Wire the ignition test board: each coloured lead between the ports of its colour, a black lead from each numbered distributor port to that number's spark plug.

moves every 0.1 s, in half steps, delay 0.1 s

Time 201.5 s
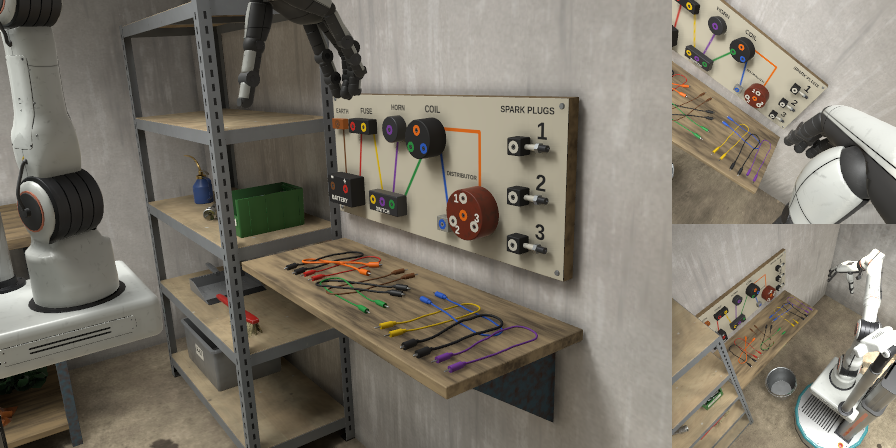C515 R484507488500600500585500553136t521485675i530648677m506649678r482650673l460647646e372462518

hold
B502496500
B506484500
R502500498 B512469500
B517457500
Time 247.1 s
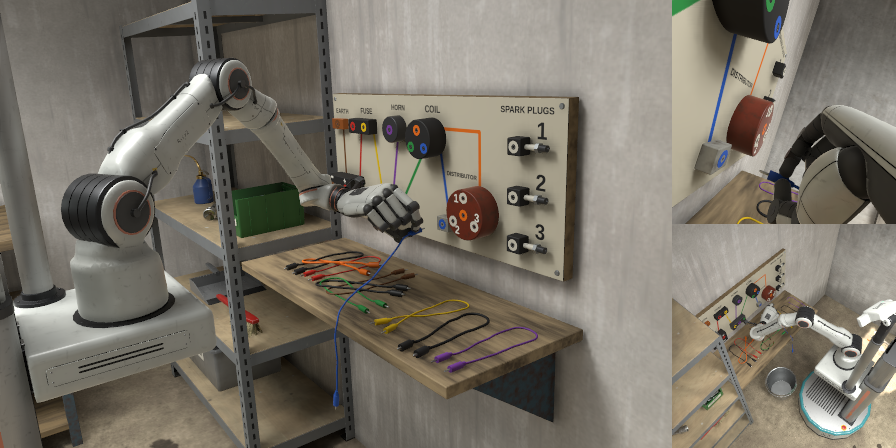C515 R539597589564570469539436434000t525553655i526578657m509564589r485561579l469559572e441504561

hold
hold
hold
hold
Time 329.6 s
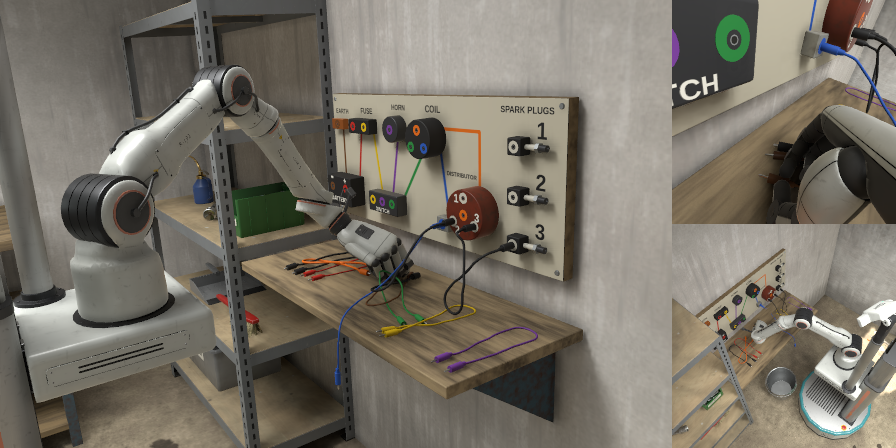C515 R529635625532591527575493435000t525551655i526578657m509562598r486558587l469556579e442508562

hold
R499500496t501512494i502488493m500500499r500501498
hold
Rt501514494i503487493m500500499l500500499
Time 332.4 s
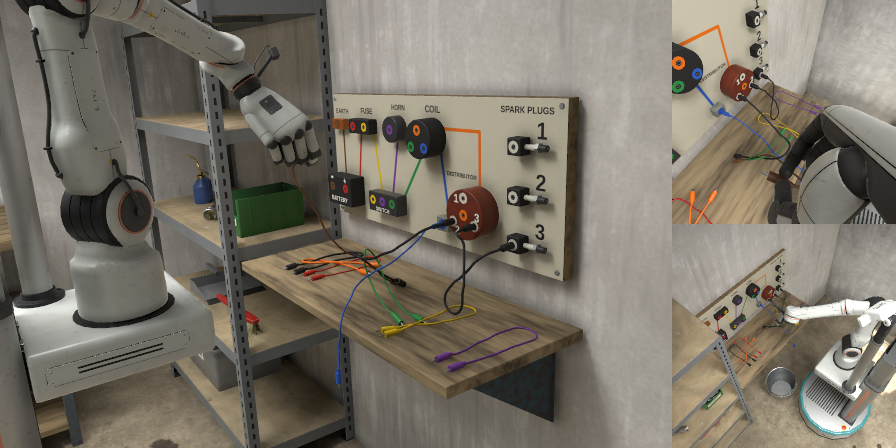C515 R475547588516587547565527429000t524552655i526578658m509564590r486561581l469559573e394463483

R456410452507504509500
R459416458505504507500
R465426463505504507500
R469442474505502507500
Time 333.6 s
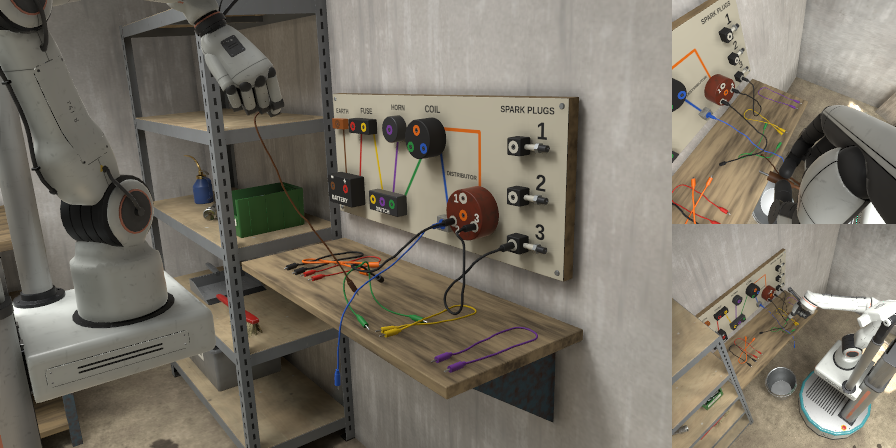C515 R461521577511584553560537429000t524552655i526578658m509564589r486561580l469559572e388468468

hold
hold
hold
hold
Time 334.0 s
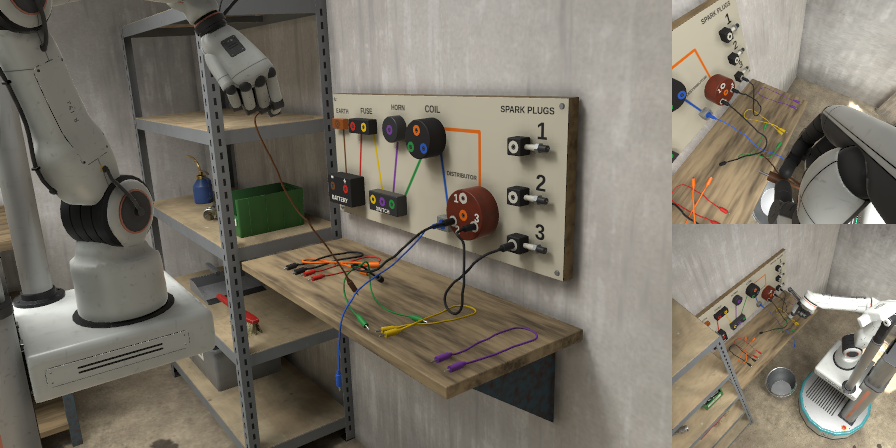C515 R461521577511584553560537429000t524552655i526578658m509564589r486561580l469559572e388468468

hold
hold
hold
hold
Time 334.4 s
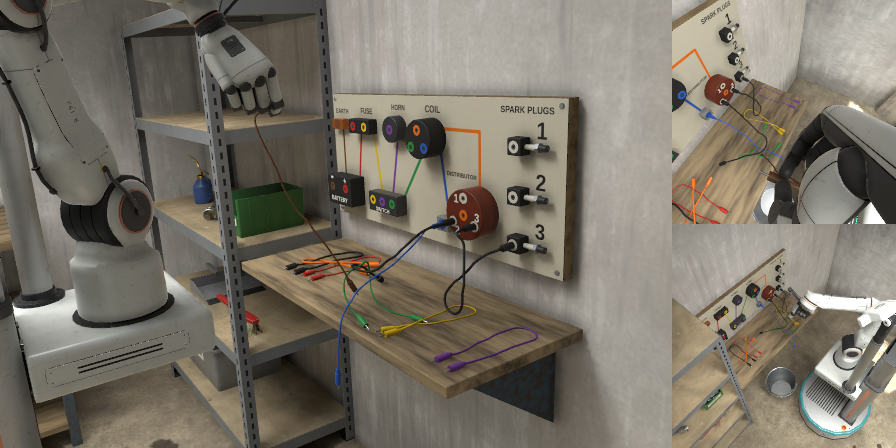C515 R461521577511584553560537429000t524552655i526578658m509564589r486561580l469559572e388468468

hold
hold
hold
hold
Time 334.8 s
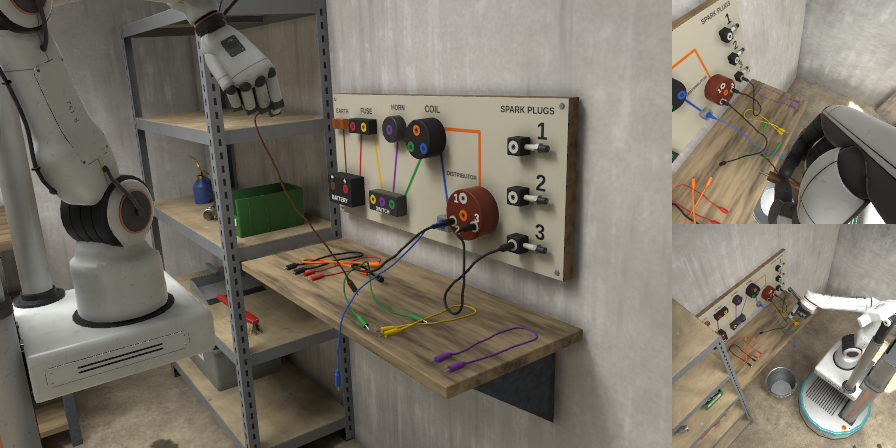C515 R461521577511584553560537429000t524552655i526578658m509564589r486561580l469559572e388468468

hold
hold
Rt502525486i506474481r500500499
hold
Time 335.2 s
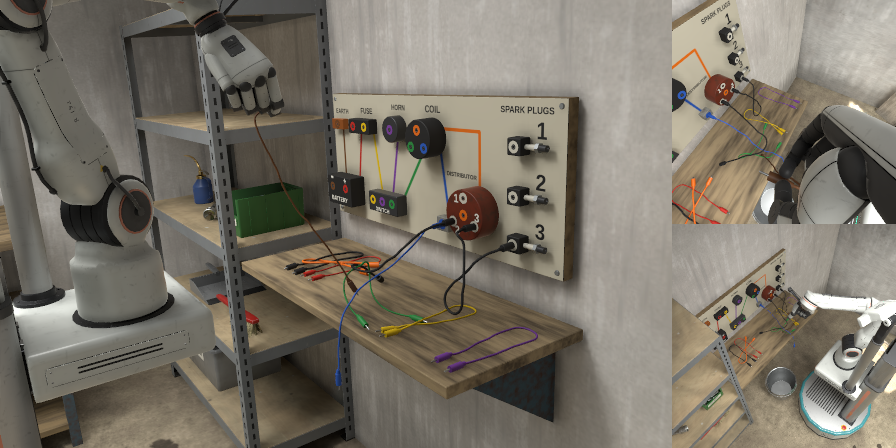C515 R461521577511584553560537429000t524552655i526578658m509564589r486561580l469559572e388468468

hold
hold
hold
hold
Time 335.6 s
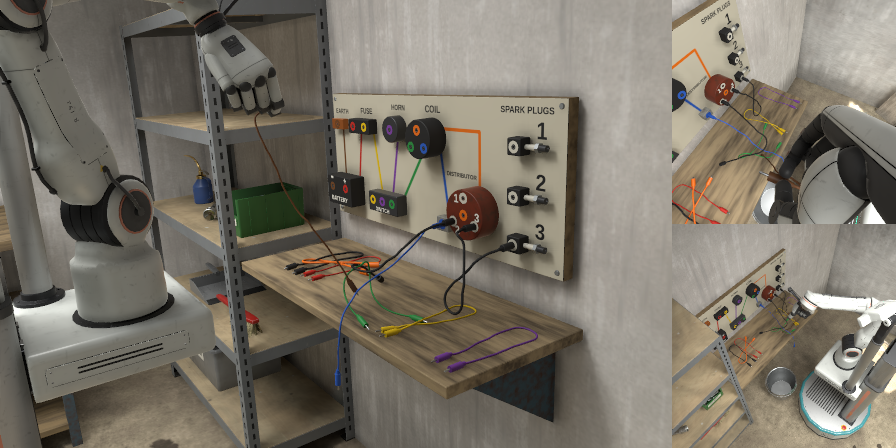C515 R461521577511584553560537429000t523553655i526578658m509564589r486561580l469559572e388468468

hold
hold
hold
R502482488
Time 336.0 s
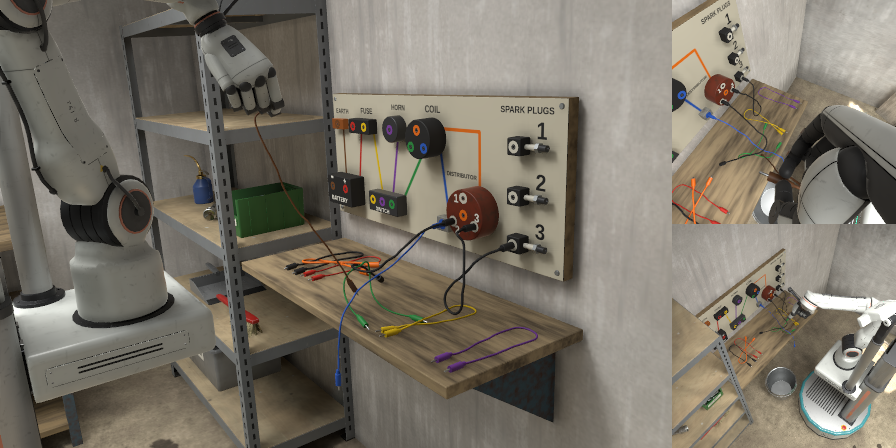C515 R461521577511584553560537429000t523553655i526578658m509564589r486561580l469559572e388468468

R508462483
R528444488
R549436498
R561430508502502502500
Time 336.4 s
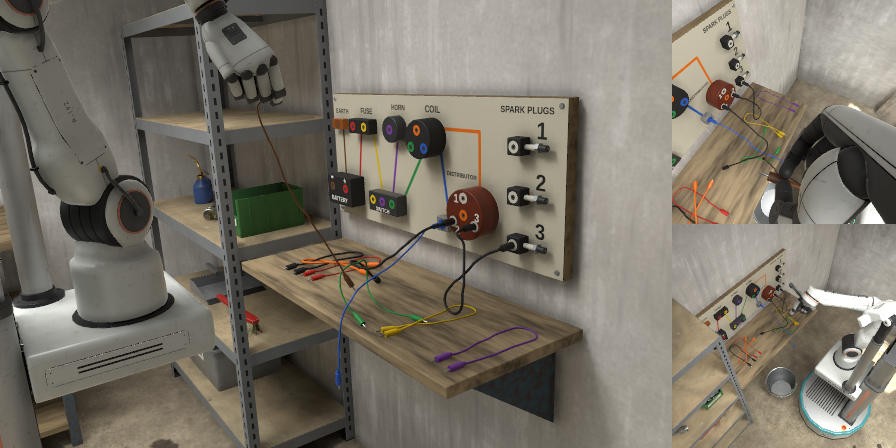C515 R464514575511584553560537429000t523553655i526578658m509564589r486561580l469559572e387468469

R560428518506502503500
R520452543507502505500
R473480567507504505500
R441504579507504505500
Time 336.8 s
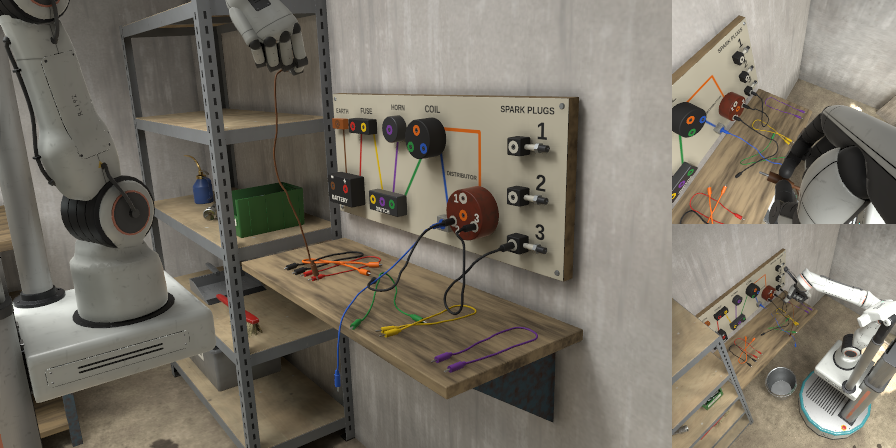C515 R474500581509583555558541429000t523553655i526578658m509564589r486561580l469559572e391464481

R427518577507502505500
R425526575509502505500
R423530574509502505500
R428540571507502505500
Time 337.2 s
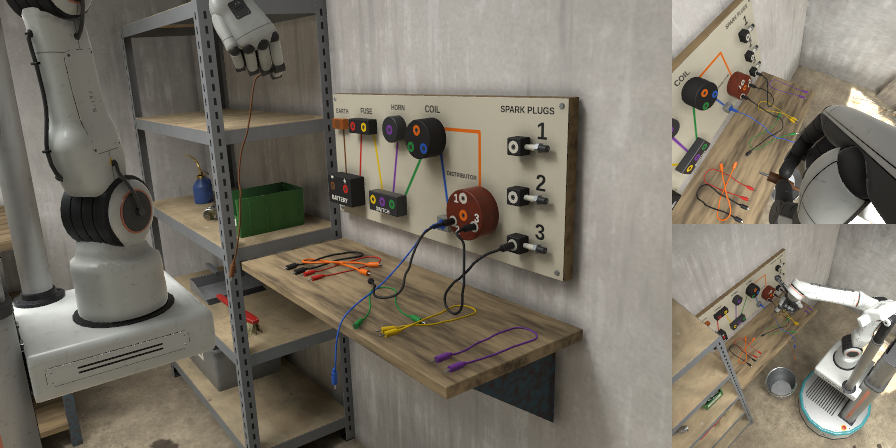C515 R460503598508581559554546429000t523553655i526578658m509564589r486561580l469559572e397463487

R428550569507502507500
R433556566509500507500
R435558564509500507500
R435562562509502507500
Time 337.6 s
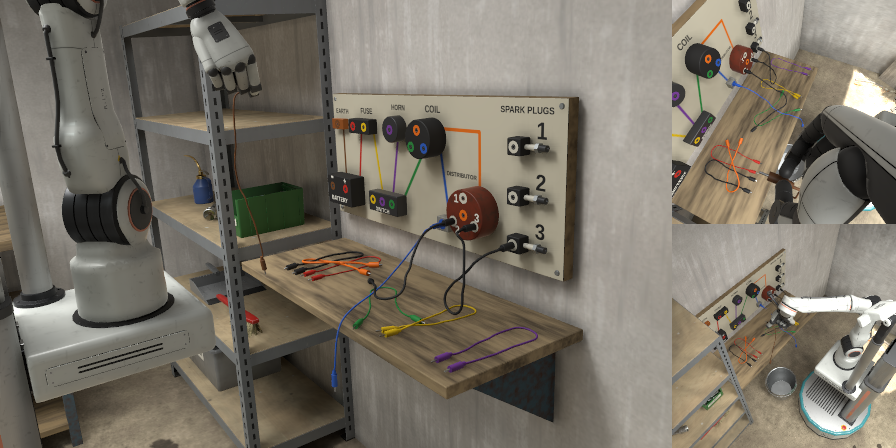C515 R445512614506578562550551430000t523553655i526578658m509564589r486561580l469559572e400462494

R435564560509502507500
R442570557507500507500
R450578554507500507500
R468590544509502507500
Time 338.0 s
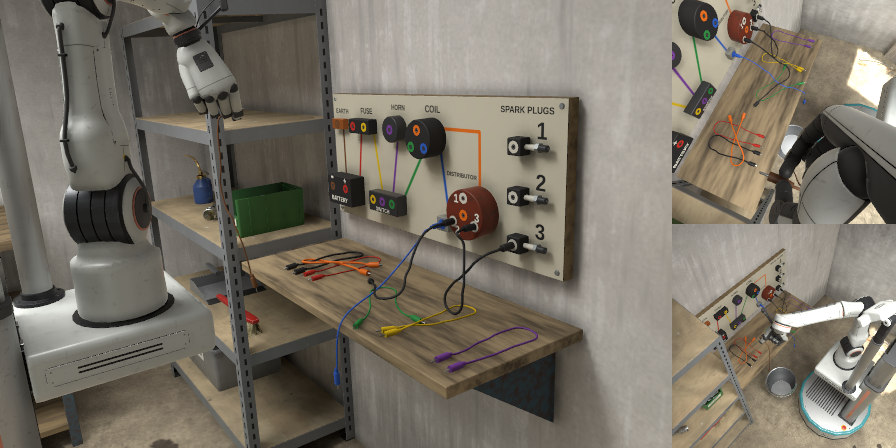C515 R432526628504576565547556432000t523553655i526578658m509564589r486561580l469559572e401462503

R484600532509502509500
R493606525509500509500
R501606522507500507500
R512604528507502507500
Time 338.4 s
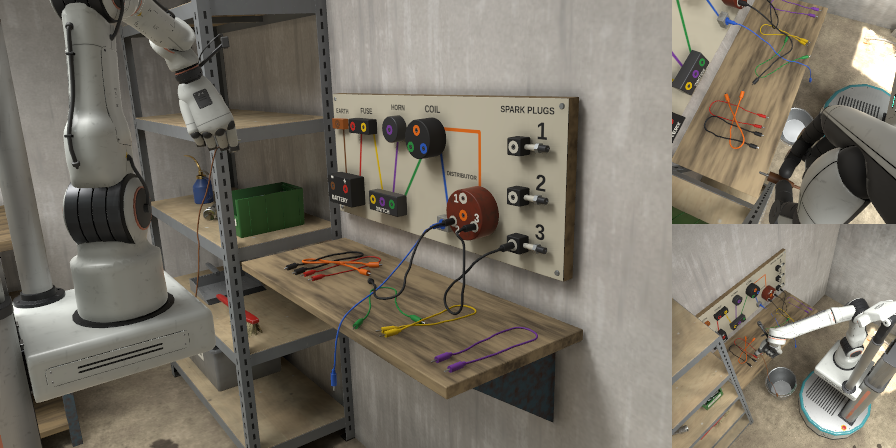C515 R427546638502572569542562434000t523553655i526578658m509564589r486561580l469559572e401463510

R525594538507502507500
R542576550507502507500
R559558558507502505500
R570550566507502505500
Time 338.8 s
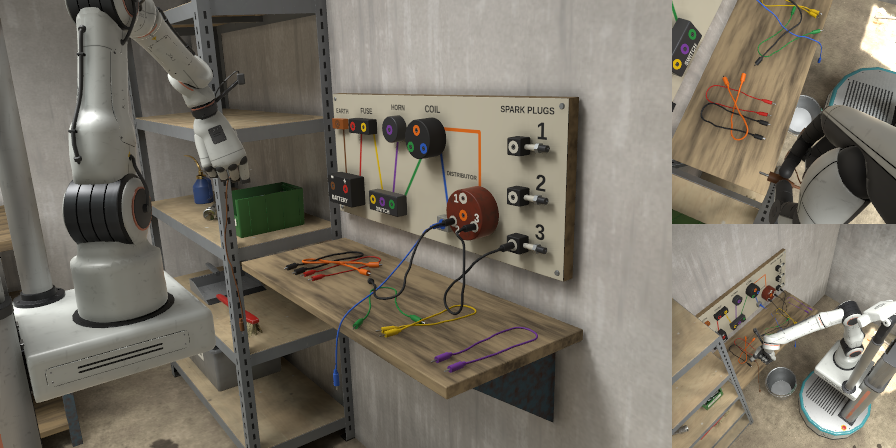C515 R432566647500569572538567436000t523553655i526578658m509564589r486561580l469559572e404466523

R572546568507502507500
R572542568507504505500t502525486i506473480
R572542566509504505500
R574544568509502505500
